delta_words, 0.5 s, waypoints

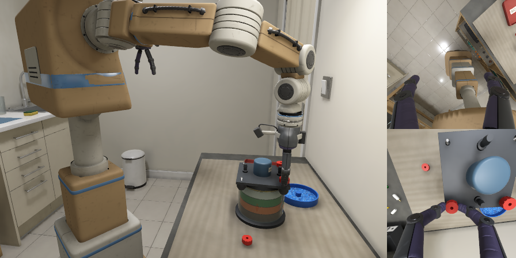R 242 299 601, 0 100 1, 34 -1 94, 18, tips 0 -17 146, 0 18 146. L -221 24 1124, 0 100 0, 67 0 -75, 126, tips 0 75 146, 0 -74 147. Base. Camera 467, 0 25 97, 100 2 0

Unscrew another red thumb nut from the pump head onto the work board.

R up 1 ccw 64 close 14t500512495i500482493 L right 0 B500500500
